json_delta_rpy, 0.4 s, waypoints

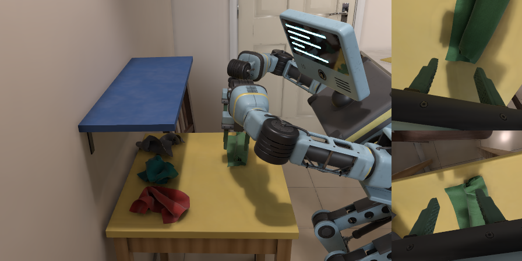R 523 -256 76, 10 0 -100, -100 0 -10, 60. L 524 -29 75, 10 0 -100, -100 0 -10, 60. Base. Camera 561 1156 715, 8 -90 -44, -100 -6 -5

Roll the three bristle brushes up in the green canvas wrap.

{"right": {"position": {"x": -8.8, "y": 20.1, "z": 1.4}, "rotation": {"roll": 0.2, "pitch": -3.2, "yaw": 0.0}}, "left": {"position": {"x": 6.8, "y": 35.1, "z": 14.9}, "rotation": {"roll": -1.4, "pitch": -1.5, "yaw": 8.1}, "grip": 0.52}}
